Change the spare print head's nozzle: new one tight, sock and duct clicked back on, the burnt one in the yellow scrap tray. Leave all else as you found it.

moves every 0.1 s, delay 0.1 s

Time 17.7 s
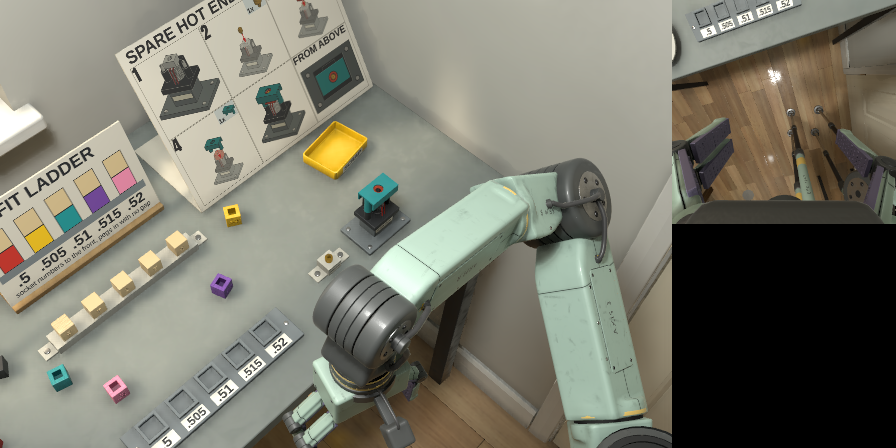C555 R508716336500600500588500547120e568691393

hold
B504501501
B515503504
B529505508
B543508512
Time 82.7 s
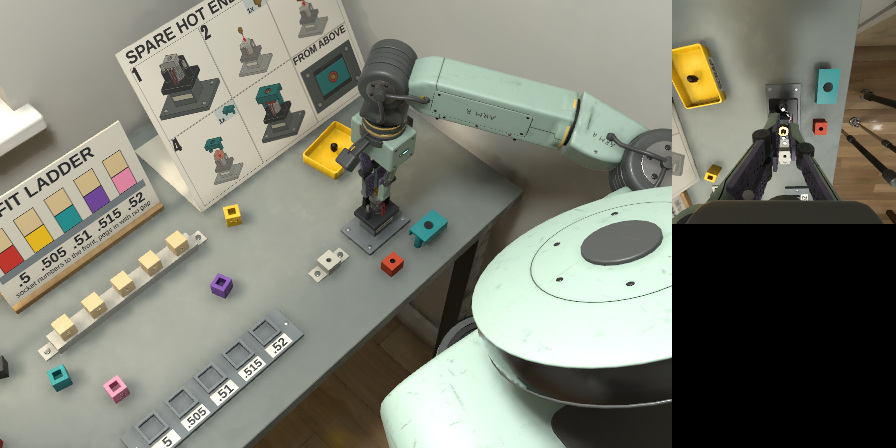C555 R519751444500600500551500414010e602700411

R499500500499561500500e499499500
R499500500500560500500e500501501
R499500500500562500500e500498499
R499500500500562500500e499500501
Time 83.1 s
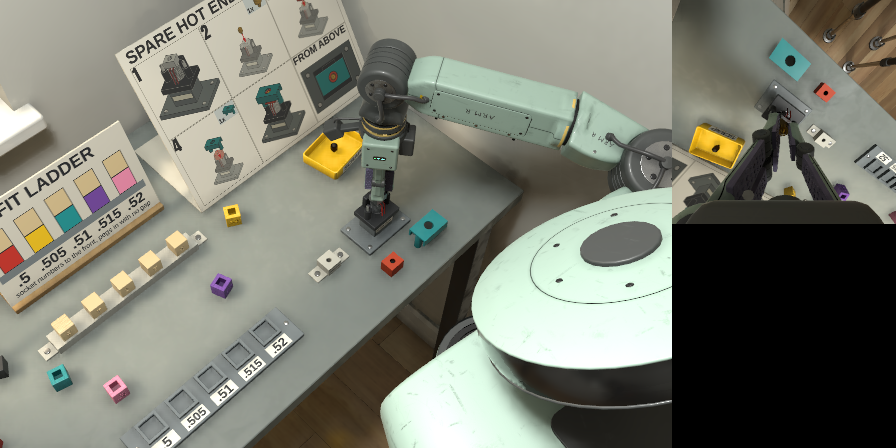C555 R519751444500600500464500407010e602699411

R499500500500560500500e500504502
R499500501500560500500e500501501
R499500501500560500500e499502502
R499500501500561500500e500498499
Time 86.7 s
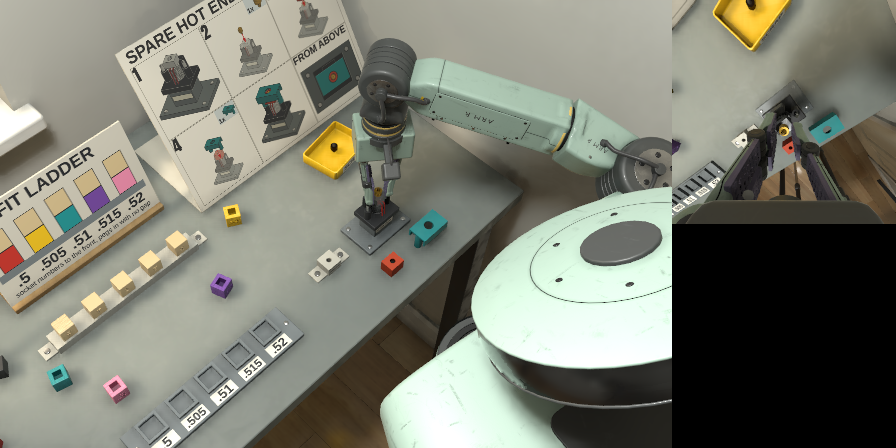C555 R519751444500600500594500534019e602708415

R499500501500447500481
R500500500500489500500
R500500499500534500500e502484493
R500500499500557500500
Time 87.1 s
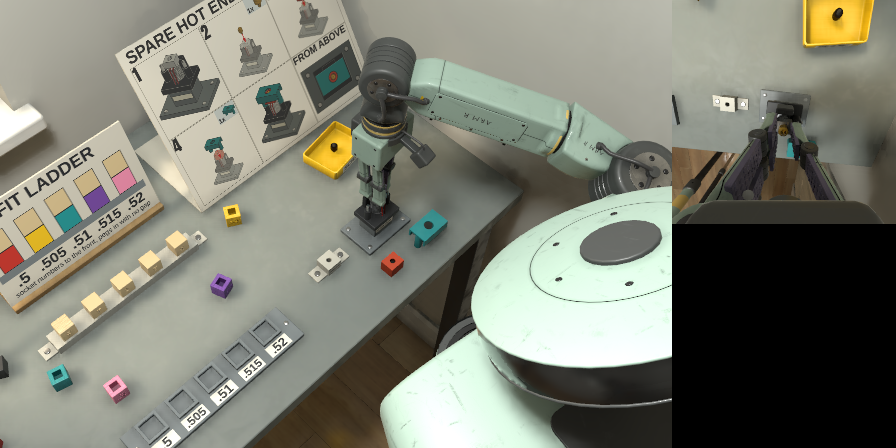C555 R519751445500600500572501569012e602710416

R500500500500561500500
R500500500500562500500
R500500499500561500500
R500500499500560500500e499488494
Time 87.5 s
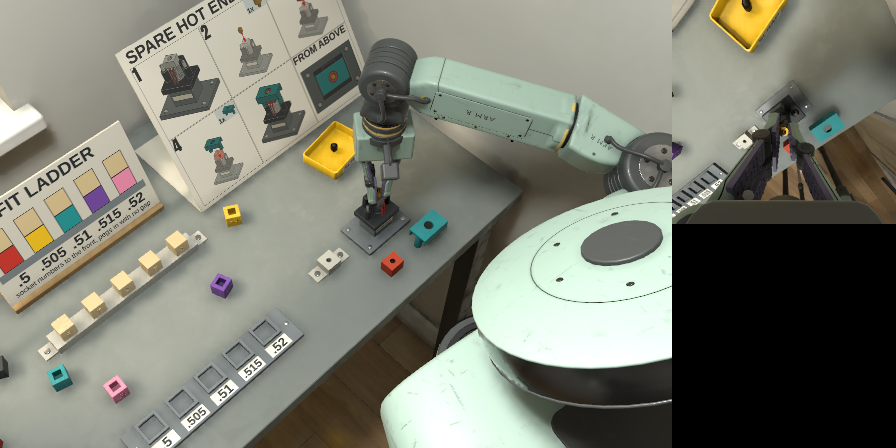C555 R519751444500600500599500486010e603700411

R499500499499561500500e499503502
R499500500499562500500e499502502
R499500500500561500500e500501501
R499500500500560500500e501501500
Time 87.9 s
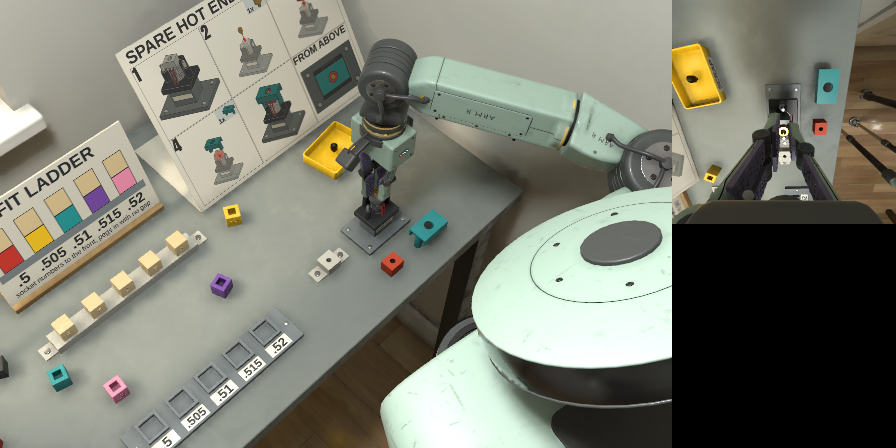C555 R519751444500600500551500414010e602700411

R499500500500561500500e500500500
R499500500500561500500e500501501
R499500500500561500500e499497499
R499500500500561500500e499499500
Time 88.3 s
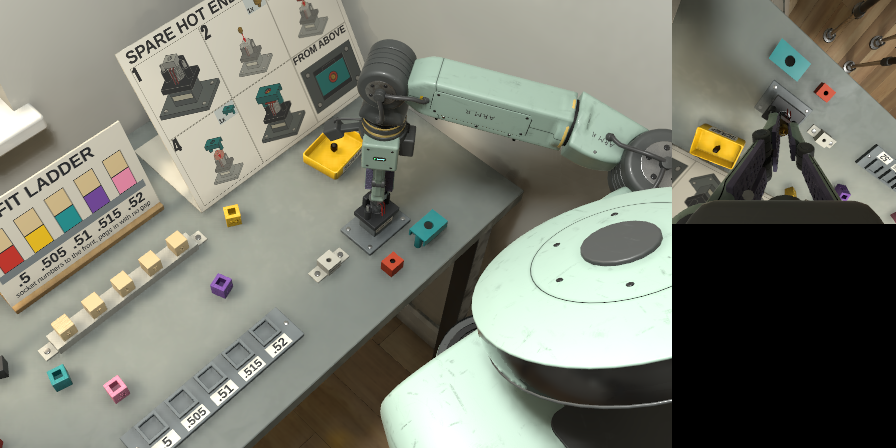C555 R519751444500600500464500407010e602699411

R499500501500560500500e500504502
R499500501500560500500e500501501
R499500501500560500500e500502501
R499500501500561500500e500499500
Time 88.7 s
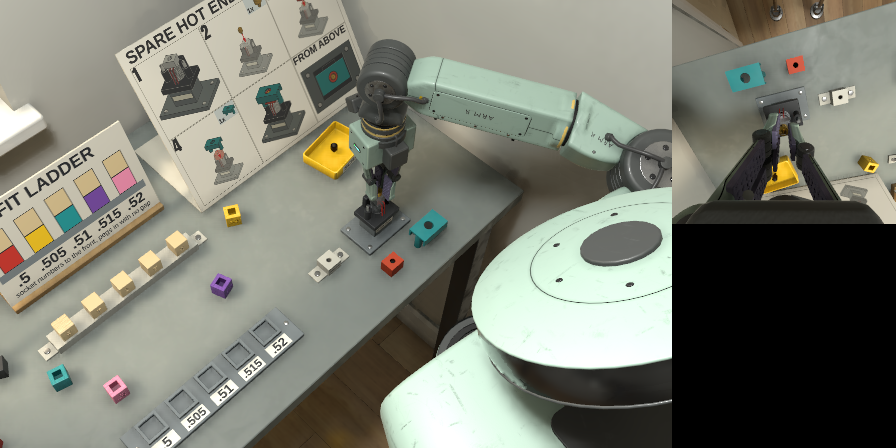C555 R519751444500600500405500469010e602700412

R499500501500562500500e500500500
R500500501500561500500e500500500
R500500501500561500500e500498499
R500500501500561500500e501501500
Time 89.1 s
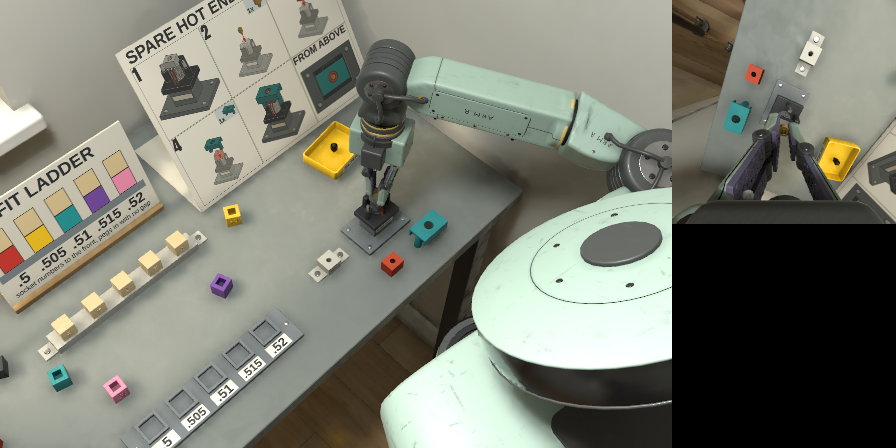C555 R518751444500600500416500555010e602699412

R500500501500558500500e501499499
R500500501500537500500
hold
hold
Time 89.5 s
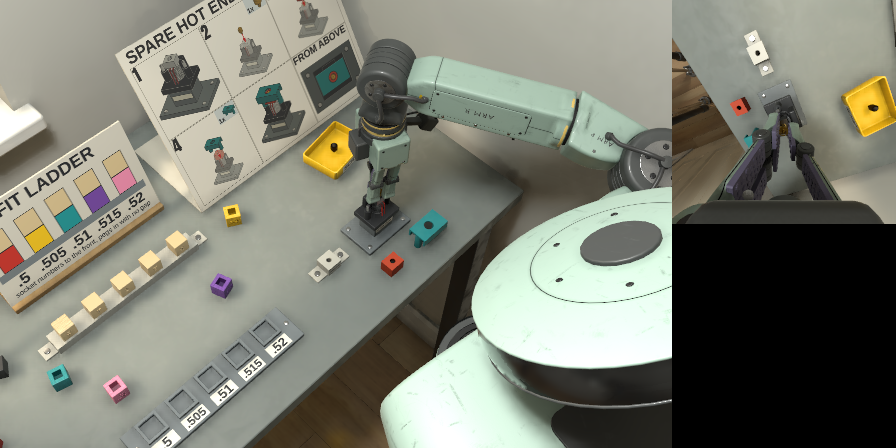C555 R519751445500600500468500595010e602699411

R500500501500500500500
R500500500500496500510
R500500500500475500509
R499500500500452500500
